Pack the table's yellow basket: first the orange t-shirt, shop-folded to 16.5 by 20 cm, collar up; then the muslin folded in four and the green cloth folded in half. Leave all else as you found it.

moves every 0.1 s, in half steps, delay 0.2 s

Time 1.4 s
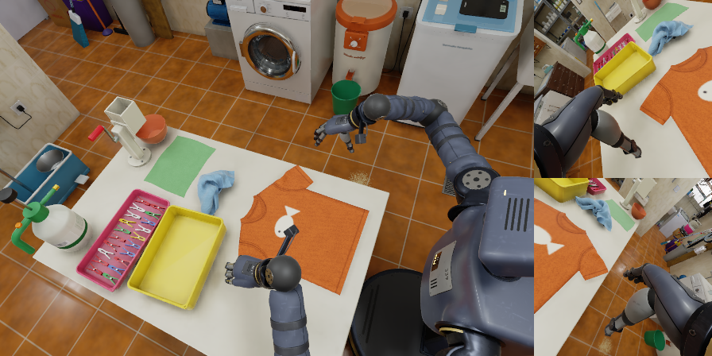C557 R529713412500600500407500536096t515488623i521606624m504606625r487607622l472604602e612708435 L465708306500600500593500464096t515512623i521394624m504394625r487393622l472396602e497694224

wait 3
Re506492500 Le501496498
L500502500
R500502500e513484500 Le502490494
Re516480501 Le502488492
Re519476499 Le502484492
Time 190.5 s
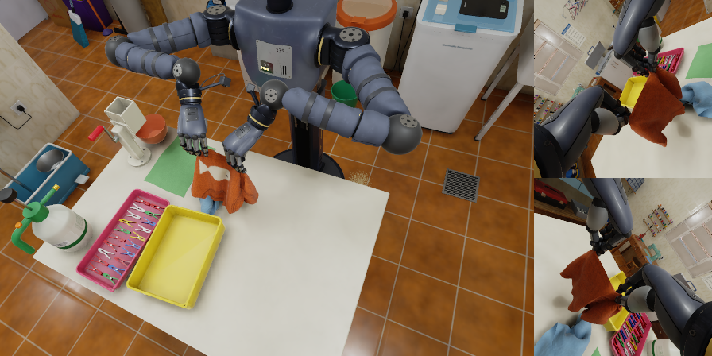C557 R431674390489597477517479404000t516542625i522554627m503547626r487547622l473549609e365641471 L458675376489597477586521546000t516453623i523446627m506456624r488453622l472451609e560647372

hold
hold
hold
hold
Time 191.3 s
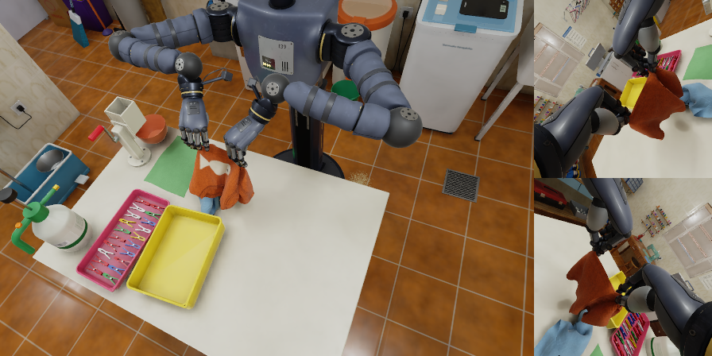C557 R431674392488597477516479404000t516542625i522554627m503547626r487547622l473549609e365641471 L458674378489597477587521545000t516453623i523446627m506456624r488453622l472451609e559647372

hold
hold
hold
hold
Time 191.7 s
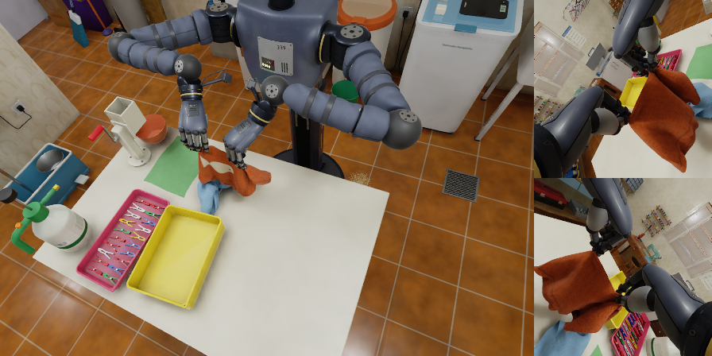C557 R430674391488597477516479404000t516542625i522554627m503547626r487547622l473549609e365641471 L458674377489597477587521545000t516453623i523446627m506456624r488453622l472451609e559647372

hold
hold
hold
hold
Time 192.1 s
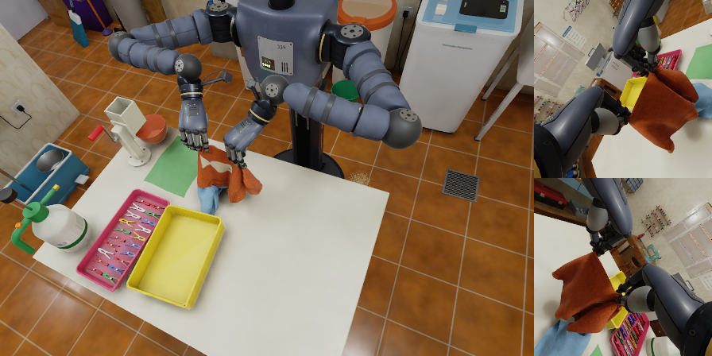C557 R430674391488597477516479404000t516542625i522554627m503547626r487547622l473549609e365641471 L458675377489597477587521545000t516453623i523446627m506456624r488453622l472451609e559647372

hold
hold
hold
hold
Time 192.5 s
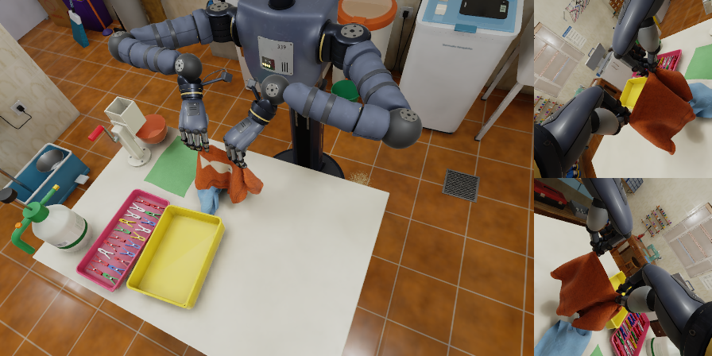C557 R430674391488597477516479404000t516542625i522554627m503547626r487547622l473549609e365641471 L458674377489597477587521545000t516453623i523446627m506456624r488453622l472451609e559647372

hold
hold
hold
hold
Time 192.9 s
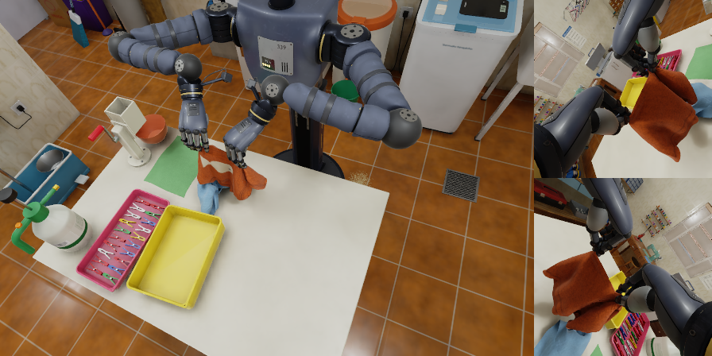C557 R430674391488597477516479404000t516542625i522554627m503547626r487547622l473549609e365641471 L458674377489597477587521545000t516453623i523446627m506456624r488453622l472451609e559647372

hold
hold
hold
hold
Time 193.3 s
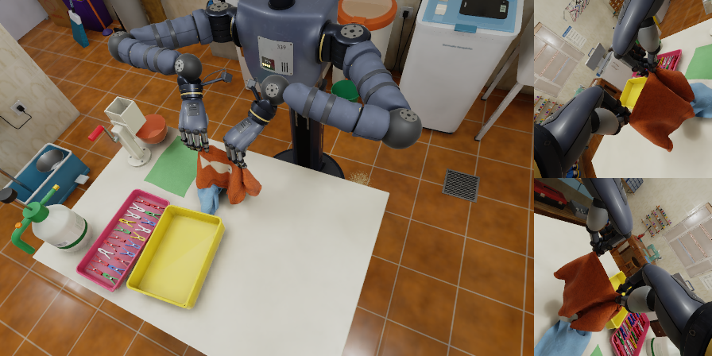C557 R430674391488597477516479404000t516542625i522554627m503547626r487547622l473549609e365641471 L458674377489597477587521545000t516453623i523446627m506456624r488453622l472451609e559647372

hold
hold
hold
hold
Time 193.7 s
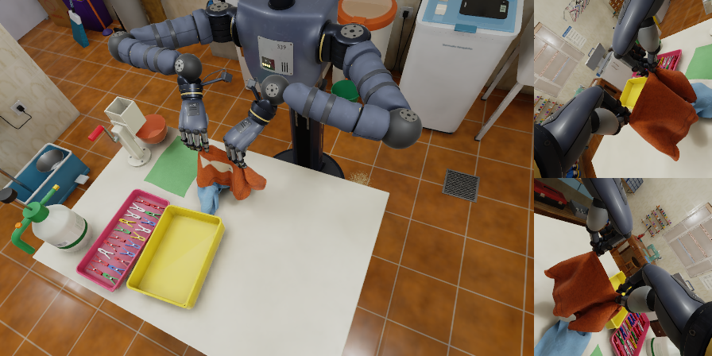C557 R430674391488597477516479404000t516542625i522554627m503547626r487547622l473549609e365641471 L458674377489597477587521545000t516453623i523446627m506456624r488453622l472451609e559647372

hold
hold
hold
hold
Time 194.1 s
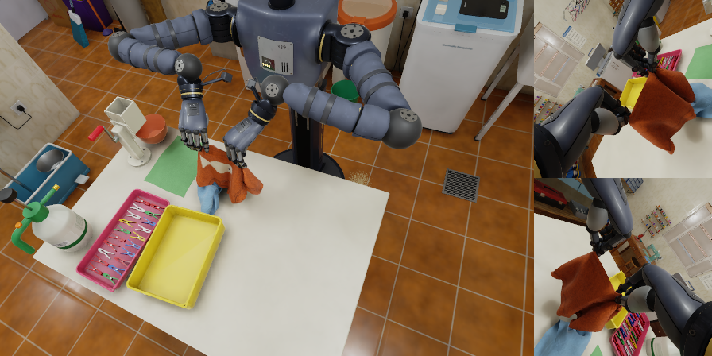C557 R430674391488597477516479404000t516542625i522554627m503547626r487547622l473549609e365641471 L458674377489597477587521545000t516453623i523446627m506456624r488453622l472451609e559647372

hold
hold
hold
hold
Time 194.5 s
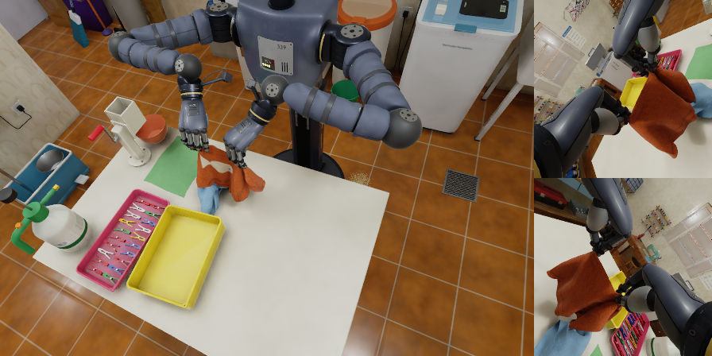C557 R430674391488597477516479404000t516542625i522554627m503547626r487547622l473549609e365641471 L458674377489597477587521545000t516453623i523446627m506456624r488453622l472451609e559647372

hold
hold
hold
hold
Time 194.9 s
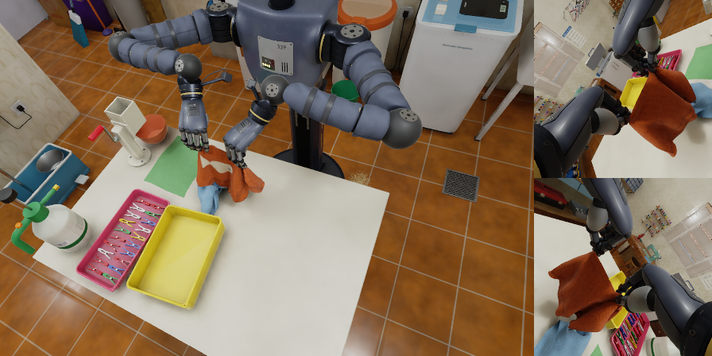C557 R430674391488597477516479404000t516542625i522554627m503547626r487547622l473549609e365641471 L458674377489597477587521545000t516453623i523446627m506456624r488453622l472451609e559647372

hold
hold
hold
hold
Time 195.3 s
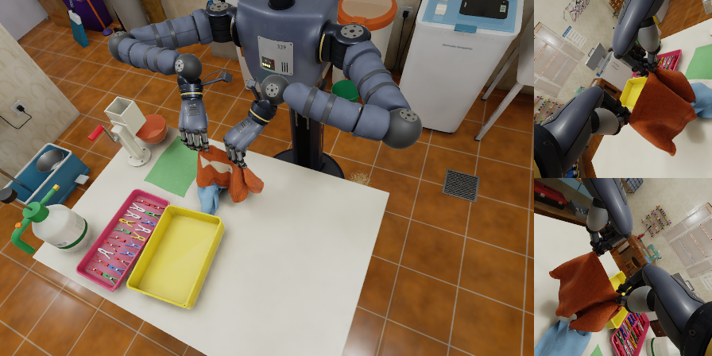C557 R430674391488597477516479404000t516542625i522554627m503547626r487547622l473549609e365641471 L458674377489597477587521545000t516453623i523446627m506456624r488453622l472451609e559647372

R488498498 L490498499
R477496493498498501500 L478496496498498501500
R462494488493498502500 L463492491493496502500
R448492484493496504500 L452490487491496503500
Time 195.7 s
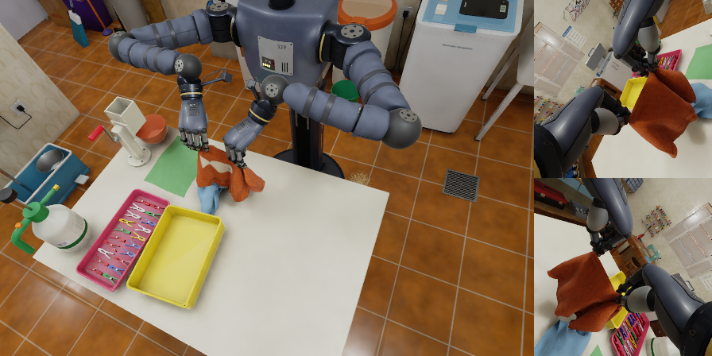C557 R429674390488597477517479404000t516542625i522554627m503547626r487547622l473549609e364641473 L456674377489597477587521546000t516453623i523446627m506456624r488453622l472451609e557647371

R437490479491496503500 L443490483490496505500
R435490474491496503500 L437490479490496505500
R435490468490494505500 L437490473490494505500
R437490460488494505500 L439490467488494505500
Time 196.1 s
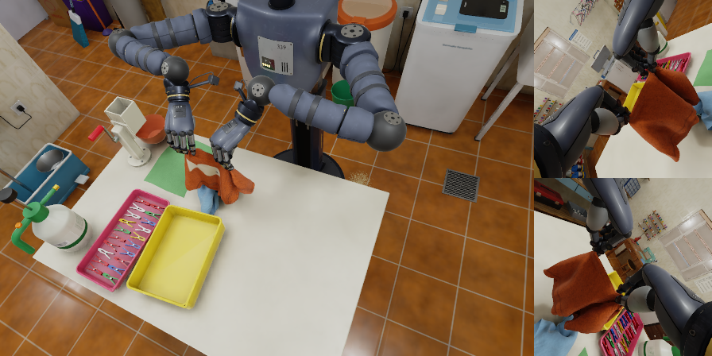C557 R418672386487595470520473406000t516542625i522554627m503547626r487547622l473549609e362643480 L445672373487595470584526547000t516453623i523446627m506456624r488453622l472451609e546647370

R443492453488494505500 L446492458488494505500e456492501
R449494447488494505500e501502498 L452494452488494505500
R457496441488494505500e505498485 L460496446488494507500
R463496436488494505500 L465498441488494505500
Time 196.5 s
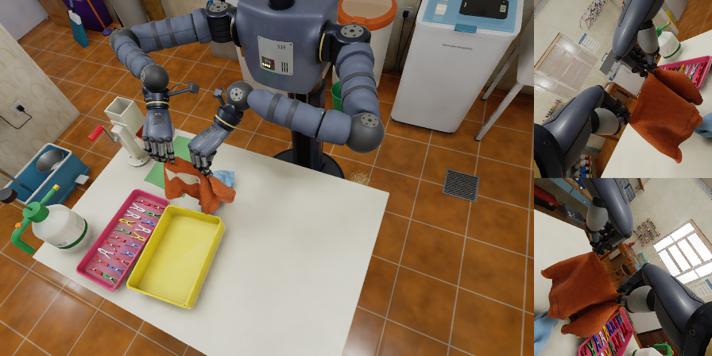C557 R404670377485591463525467409000t516542625i522554627m503547626r487547622l473549609e361645483 L433670365485592463581533548000t516453623i523446627m506456624r488453622l472451609e535646370

R468500434489496503500 L469500438490496505500
R468500432489496503500 L469500436490496505500
R468500432491494503500 L471500437491494503500
R468498432491494503500 L471500437491494503500
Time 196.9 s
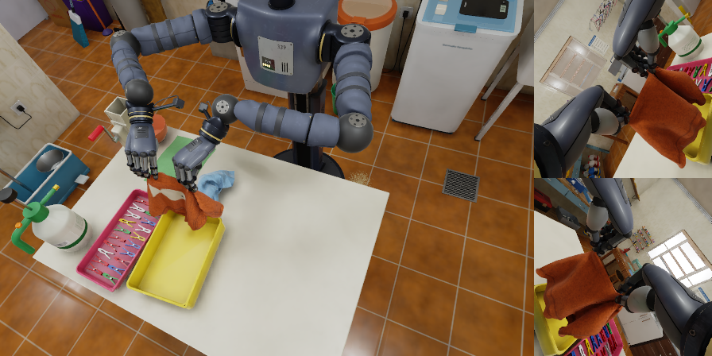C557 R396670363484588455529461413000t516542625i522554627m503547626r487547622l473549609e363646477 L425669353484588455578539548000t516453623i523446627m506456624r488453622l472451609e530647370

R470498432491496503500 L471500437489496503500
R470500432489496503500 L472500435489496503500e474502505
R473500431489494503500 L474500436489494503500e472498504
R473502431489494503500 L474500436488494505500e471502506
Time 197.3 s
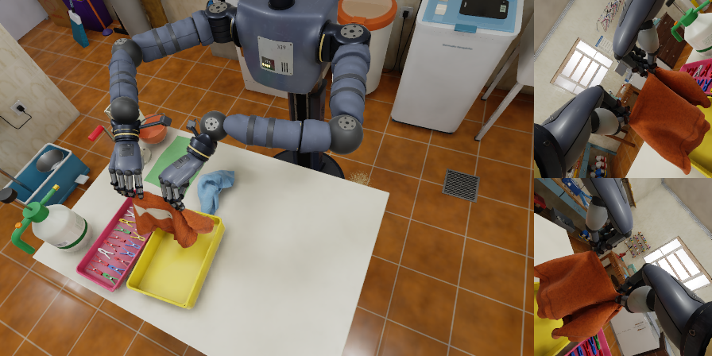C557 R389669348484584449534456417000t516542625i522554627m503547625r487547622l473549609e366647468 L418669339484584448576544548000t516453623i523446627m506456624r488453622l472451609e524649372

R473506431489496503500 L476504434488494505500
R475510432488496505500 L477508437488494505500
R479514439488496505500 L479518444489496503500
R483522451489496503500 L485522454489496503500
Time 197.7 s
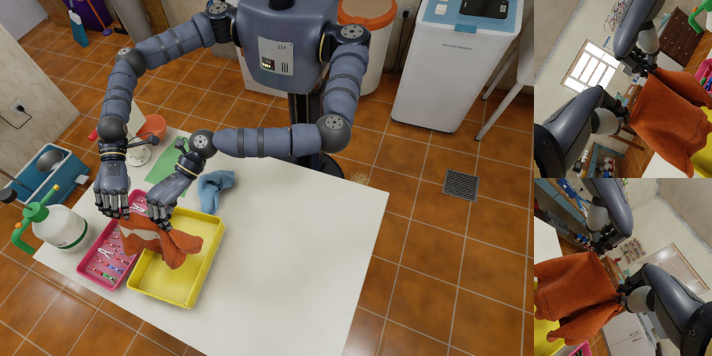C557 R383670333484579441538450422000t516542625i522554627m503547625r487547622l473549609e373651457 L412670325484579441573550548000t516453623i523446627m506456624r488453622l472451609e517650373

R488520465491496502500 L490520465491496502500
R490514476493498502500 L492514477493498502500
R495506488 L497508489
hold
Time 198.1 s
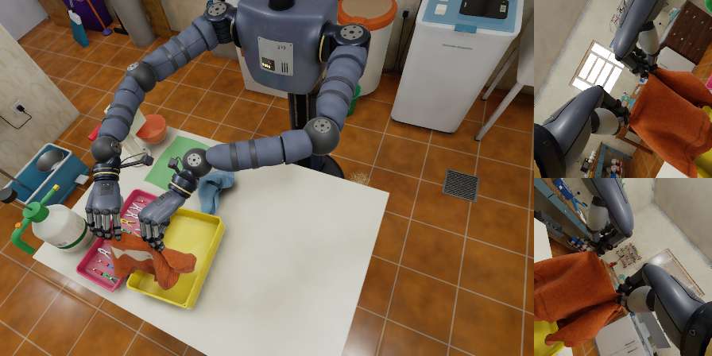C557 R379674323485575436541446427000t516542625i522554627m503547625r487547622l473549609e379658449 L409674316485575436571554546000t516453623i523446627m506456624r488453622l472451609e512653375

hold
hold
hold
hold
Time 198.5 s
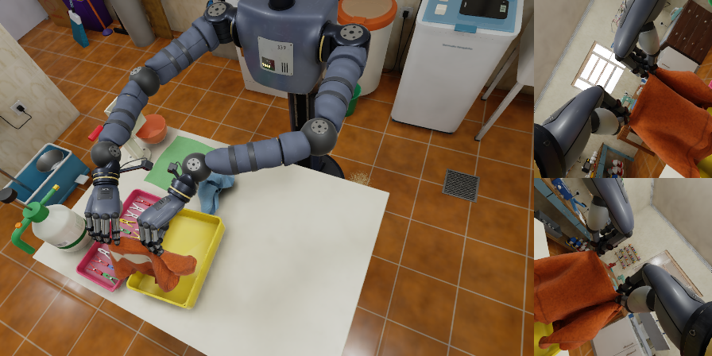C557 R379675322484574435541445427000t516542625i522554627m503547625r487547622l473549609e379658449 L408674315484574435570555545000t516453623i523446627m506456624r488453622l472451609e512654375

hold
hold
hold
hold
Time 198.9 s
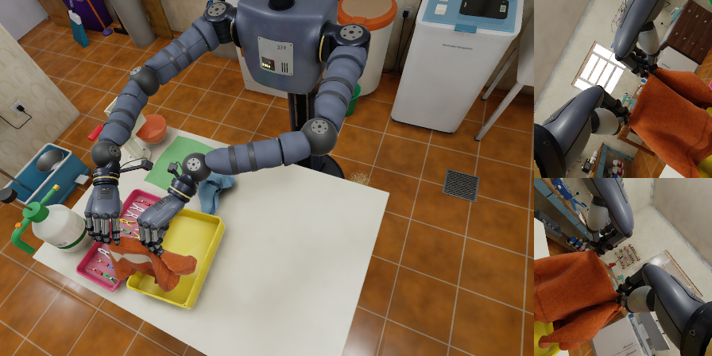C557 R379675322484574435541445427000t516542625i522554627m503547625r487547622l473549609e379658449 L408675315484574435570555545000t516453623i523446627m506456624r488453622l472451609e512654375

hold
hold
hold
hold
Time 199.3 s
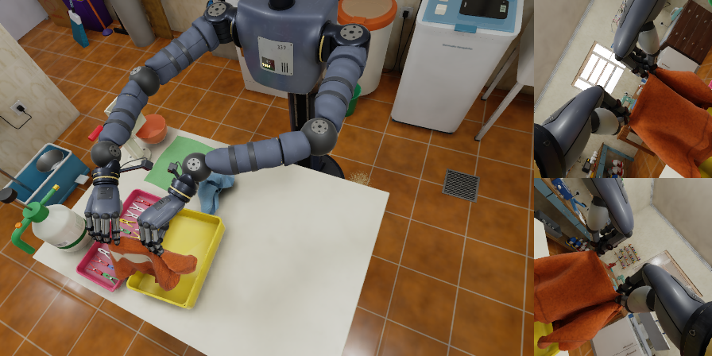C557 R379675322484574435541445427000t516542625i522554627m503547625r487547622l473549609e379658449 L408674315484574435570555545000t516453623i523446627m506456624r488453622l472451609e512654375

hold
hold
hold
hold
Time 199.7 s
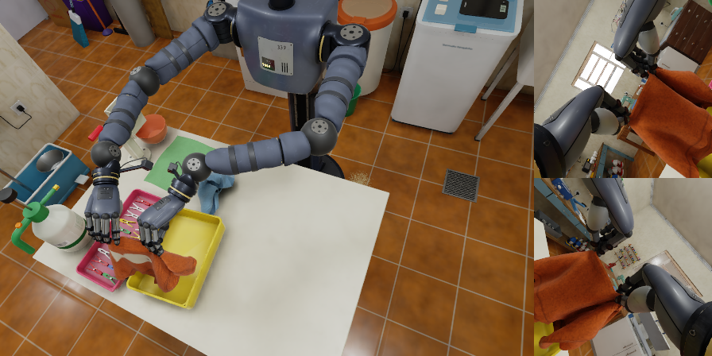C557 R379675322484574435541445427000t516542625i522554627m503547625r487547622l473549609e379658449 L408674315484574435570555545000t516453623i523446627m506456624r488453622l472451609e512654375

hold
hold
R500498500500496500500 L502500501500498500500
R501500498499494502500 L501500502498494499500
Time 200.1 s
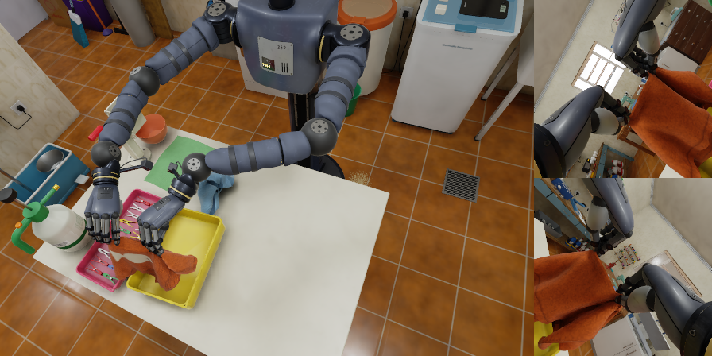C557 R379675322484574435541445427000t516542625i522554627m503547625r487547622l473549609e379658449 L408674315484574435570555545000t516453623i523446627m506456624r488453622l472451609e512654375

R499502496498492501500 L503502505498490499500
R497502495498488499500 L502502507498488501500
R497504495498486499500 L502504507498486501500
R500508494498484501500 L503508509498484499500
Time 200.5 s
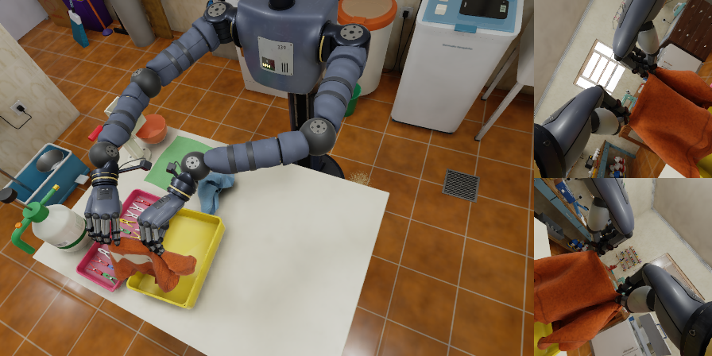C557 R379675321487574433545444430000t516542625i522554627m503547625r487547622l473549609e381661447 L409675316487574433568555548000t516453623i523446627m506456624r488453622l472451609e511654376

R498514493498482501500 L503514509496482499500
R500516494498482501500 L502518509496482501500e480502511
R500520494498486501500 L502522507498486501500e481508509
R499524496496490501500 L502522507498490499500e485514508
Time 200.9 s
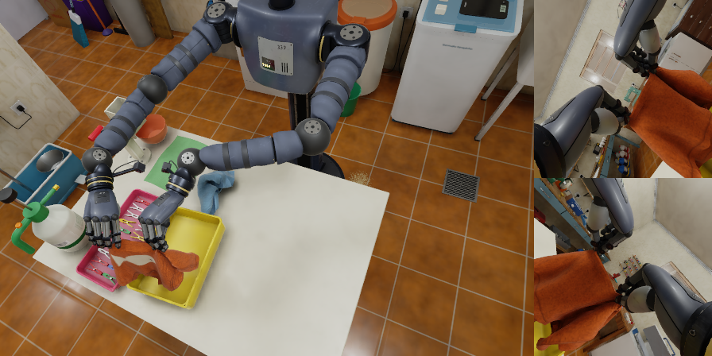C557 R379677320496572431553443437000t516542625i522554627m503547625r487547622l473549609e388662441 L409677317495572431561557555000t516453622i523446627m506456624r488453622l472451609e507656378

R501526498 L501526504498494499500e488516507
R501526498498496499500 L499526504498496499500e492512506
R498526499 L499526502498498499500
R499526498 L500526500
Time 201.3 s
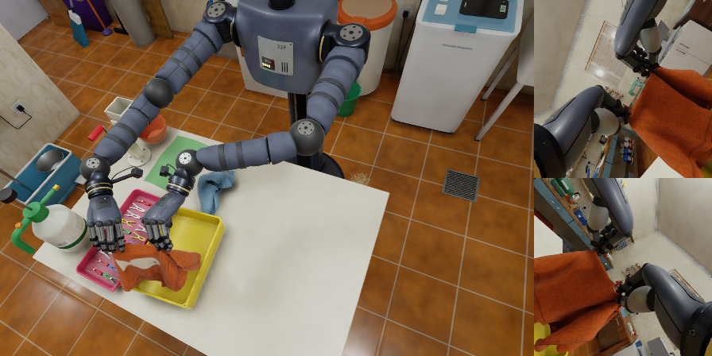C557 R379682319500571429557442442000t516542625i522554627m503547625r487547622l473549609e392663437 L410682318500571429558558558000t516453622i523446627m506456624r488453622l472451609e504659379

R498526499499502502500 L501526498498500499500
R501524498498502501500 L499524496498502499500
R494520498498506501500 L497520491498506501500
R494512494496508501500 L494514486496508501500
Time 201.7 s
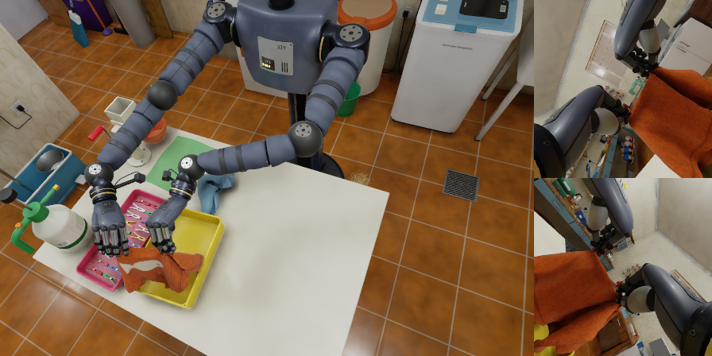C557 R379688318500570429558442443000t516542625i522554627m503547625r487547622l473549609e395664436 L409688318500570429557558557000t516453622i523446627m506456624r488453622l472451609e504662380

R490508493496512501500 L493508481496510501500
R492504491498514499500 L490504478498512499500
R490500493498514499500 L490502476498514499500
R492500493496514501500 L490500476498514501500
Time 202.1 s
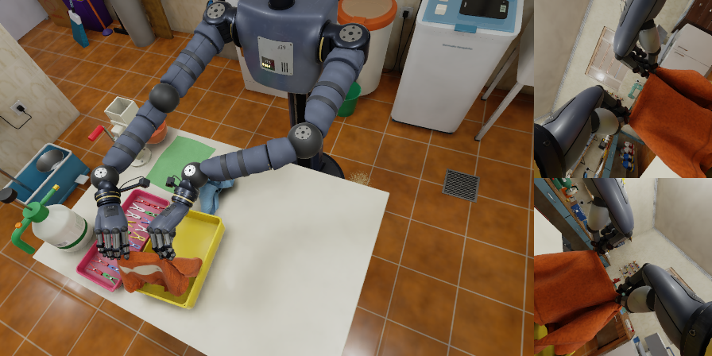C557 R377690317495568427554440440000t516542625i522554627m503547625r487547622l473549609e394668438 L408691315495568427561560552000t516453622i523446627m506456624r488453622l472451609e504663380

R492502491496512501500 L493500475496514501500
R495500490498512501500 L492500477496514501500
R495498488498512501500 L495498475498512501500
R493500488496512501500 L495498475498510501500
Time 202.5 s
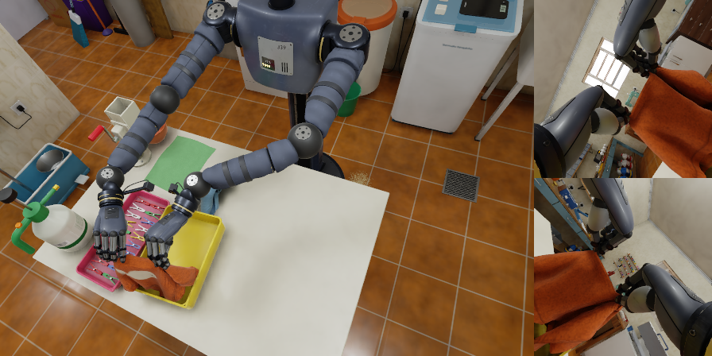C557 R375691315488567426548439437000t516542625i522554627m503547625r487547622l473549609e394670438 L405691309488566426566561544000t516453623i523447627m506456624r488453622l472451609e504663380

R495500488496510501500 L494498477496510501500
R497502491498508501500 L495500482496510501500
R498500493498506501500 L496500486
R497498495 L498500491500504500500
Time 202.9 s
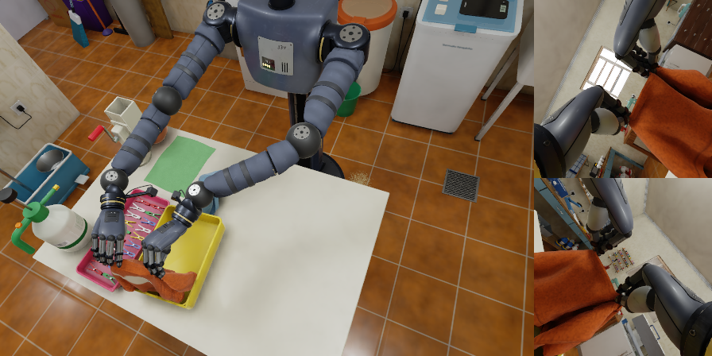C557 R374691312481565426543438435000t516542625i522554627m503547625r487547622l473549609e396670437 L403691304482565426569562537000t516453623i523447627m506456624r488453622l472451609e502663381

R499500498500502500500 L499498496
hold
hold
hold
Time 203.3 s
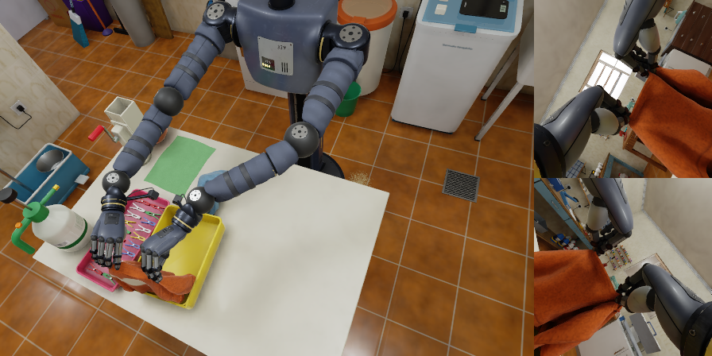C557 R373691311479564426541437434000t516542625i522554627m503547625r487547622l473549609e397670436 L403691303480564426570562535000t516453623i523447627m506456624r488453622l472451609e501663382

hold
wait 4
R501502504 L502504501
R500506506500502500500 L503508503499502502500
R501510511500504500500 L504512507e512502495
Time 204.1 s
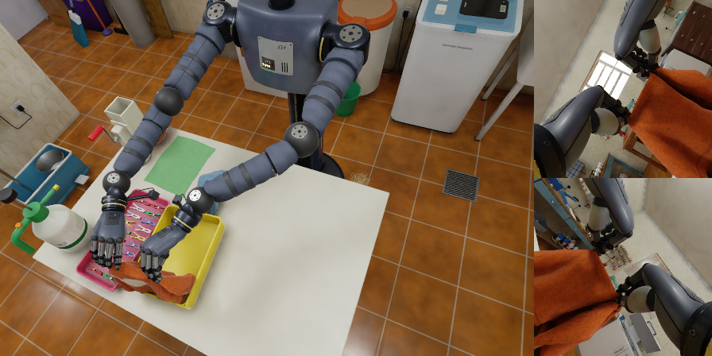C557 R374691311479564426541437434000t516542625i522554627m503547625r487547622l473549609e397670437 L403691303480564426570563535000t516453623i523447627m506456624r488453622l472451609e502663382

R504514514e475518526 L505514512500504500500
R505518518498502499500e473520527 L506516514
R506520521 L507520519
R506518521 L509520519
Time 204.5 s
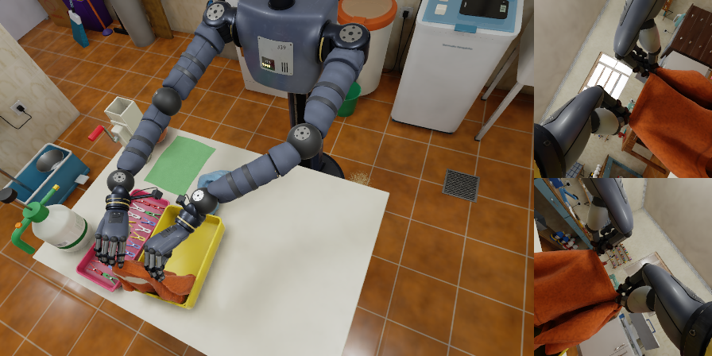C557 R374694314478564427540437433000t516542625i522554627m503547625r487547622l473549609e392674441 L404694305478564427570563534000t516453623i523447627m506456624r488453622l472451609e504664380

R508518521 L508518521
R508518523 L508518523
R507518525 L510516522
R507516525 L510516524
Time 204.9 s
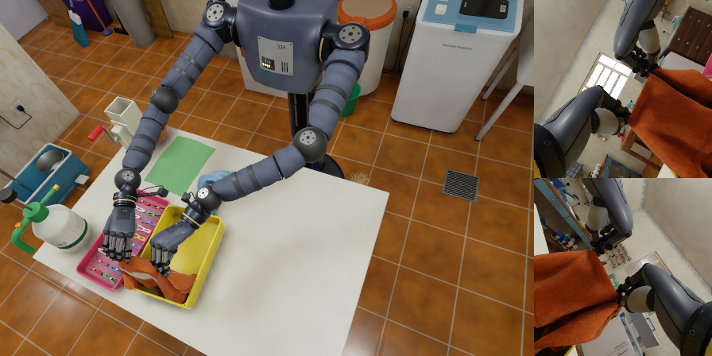C557 R376698318478564426540437433000t516542625i522554627m503547625r487547622l473549609e387678448 L405698309478564427570563534000t516453623i523447627m506456624r488453622l472451609e508668379

R508514523 L508516523
R510514524 L510516524
R507514525 L510514524
R507512525 L510514524
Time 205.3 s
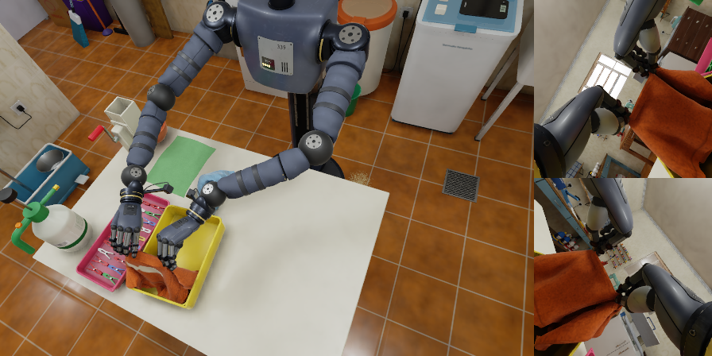C557 R378702323478564426540437433000t516542625i522554627m503547625r487547622l473549609e382679453 L407702315478564427570563534000t516453623i523447627m506456624r488453622l472451609e512670378

R510514524502500501500 L510516524
R510514524 L508516523502500501500
R508512523502500499500 L508514521502500499500e511500497
R506512521504500499500 L508512521502500499500
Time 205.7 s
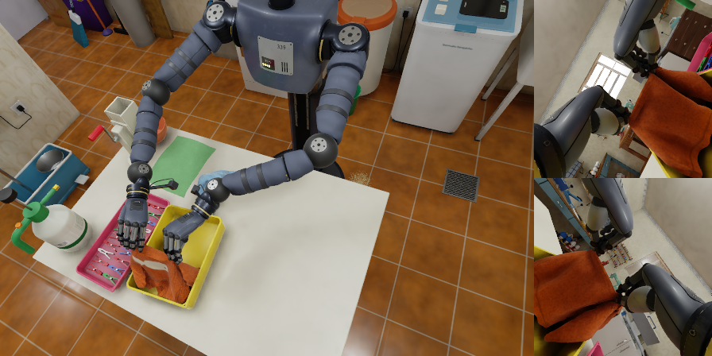C557 R380705329478564427540437433000t516542625i522554627m503547625r487547622l473549609e377676458 L409705320477564427570563534000t516453623i523447627m506456624r488453622l472451609e515673378

R505510518 L509510519502500499500
R504508516502500499500 L506510514502500499500
R505506510 L503506509502500499500
R501502504
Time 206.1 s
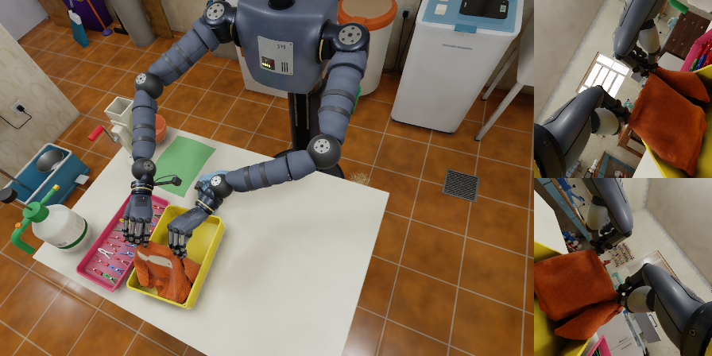C557 R381708333478566428539439431000t516542625i522554627m503547625r487547622l473549609e374671460 L410708324478566428570562535000t516453623i523447627m506456624r488453622l472451609e517673378

L502500501
hold
hold
hold
hold
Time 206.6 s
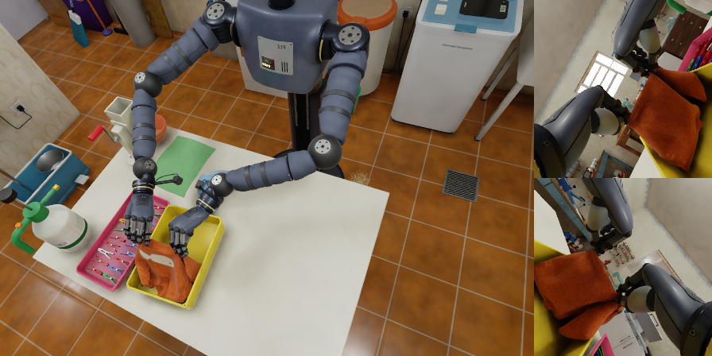C557 R381708333478566428539439431000t516542625i522554627m503547625r487547622l473549609e374671461 L410708324478567429571561535000t516453623i523447627m506456624r488453622l472451609e517673377

R501502504502500501500 L501502504
R502504507 L504506507502500501500
R505506512502498499500 L505510512502500499500
R507510517504498499500 L506510516504500499500
R506514521506500500500 L506514521505500497500
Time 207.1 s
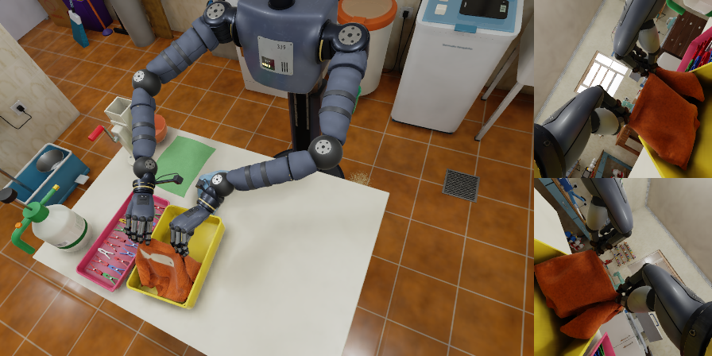C557 R382709335479567429539439431000t516542625i522554627m503547625r487547622l473549609e373670461 L411709326478567429571561536000t516453623i523447627m506456624r488453622l472451609e518674377

R506514523507500498500 L508516521507500498500
R506518523507500498500 L508518523507500498500
R506518523509500498500 L508516523507500498500
R506516521509500497500 L506518523509500497500
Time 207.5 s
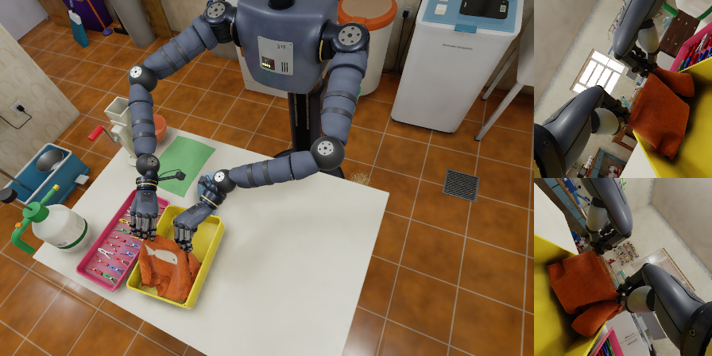C557 R383712339480571432538442428000t516542625i522554627m503547625r487547622l473549609e371665463 L412713330479571432572558539000t516453623i523447627m506456624r488453622l472451609e519676378

R506516521509500497500 L506518521509500497500e503496497
R506518523511500497500 L506516521509500497500
R506518523511500497500 L509516519511500497500
R506516521513500498500 L508518521514500496500
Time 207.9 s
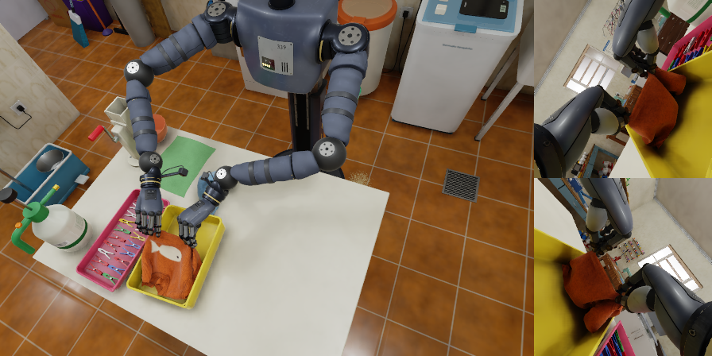C557 R384716344481576438537447424000t516542625i522554627m503547625r487547622l473549609e369660463 L414717335481575437573554543000t516453623i523447627m506456624r488453622l472451609e520676377

R506518521513500498500 L506518521514500496500
R507516519514500496500 L506518521514500496500
R506520521514500494500 L507518519514500496500
R507518519516500496500 L507518519514500496500
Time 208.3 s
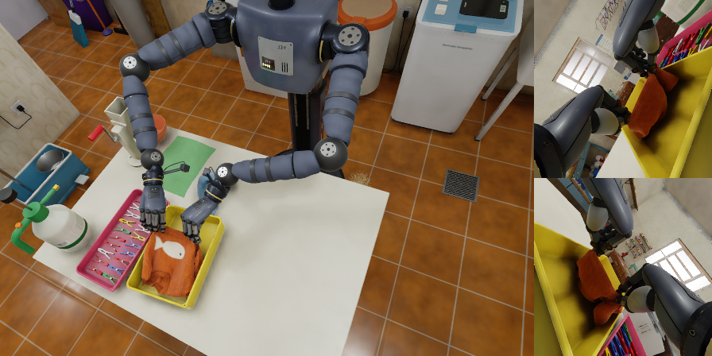C557 R386721349483582445536453419000t516542625i522554627m503547625r487547622l473549609e369654462 L415721340483582445574547548000t516453622i523447627m506456624r488453622l472451609e521676377

R506518521516498496500 L507518519516500494500
R505516518516498494500 L507518519516500494500
R505518518518500495500e512466481 L505518518516500494500e502500501
R506518516518500497500e515464477 L505520518516500494500e501492498
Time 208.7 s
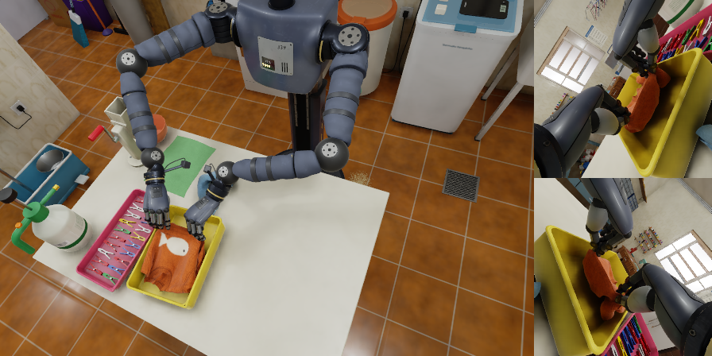C557 R387725353487588455535462414000t516542625i522554627m503547625r487547622l473549609e370649461 L417725344486588455576539553000t516453622i523447627m506456624r488453622l472451609e522676377

R506518516516500496500e515472479 L506518516516500494500
R504520514514500496500e510484488 L504518514514500496500
R503516511514500496500 L503516511514500496500
R502514509509500497500 L502514509509500497500
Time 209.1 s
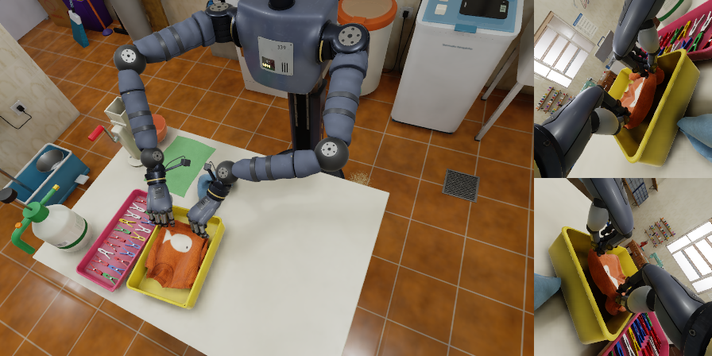C557 R389729357490593466533471410000t516542625i522554627m503547625r487547622l473549609e373643457 L418729348489593465577530557000t516453622i523447627m506456624r488453622l472451609e521676377

R500510506507500498500 L503510505507500498500
L503506503
R500500500
hold
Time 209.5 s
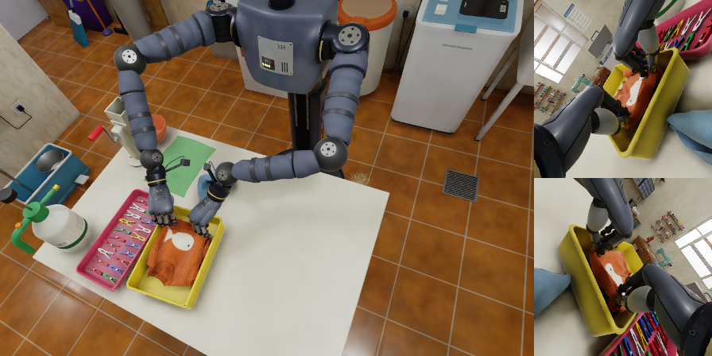C557 R389732359491595471533475409000t516542625i522555627m503547626r487547622l473549609e373643456 L418732350491595471577525558000t516453622i523447627m506456624r488453622l472451609e521676377

hold
Rm503490494 Lt503472485i496522490
Rt502524488i498485493m502497497r500505500l499505501 Lt502482491i497514494m499501498r499496500l499496501
Rt500503497i499502499m502509500r500510500l498511501 Lt500503499i498500498m499489501r499488500l499489501
Rt499488500i499511500m501517501r499517500l499517500 Lt500518502i499490499m500482502r500483501l500485501
